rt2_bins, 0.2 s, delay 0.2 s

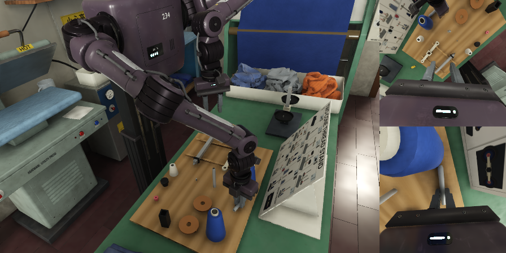R 477 -51 23, 1 0 -100, 100 -3 1, 12. L 309 40 311, 1 0 -100, -66 -75 0, 36. Base. Camera 750 -549 756, -57 59 -57, 76 64 -9

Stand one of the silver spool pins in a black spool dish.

0 128 124 133 128 128 128 255 128 128 128 128 128 128 172 128 128 128
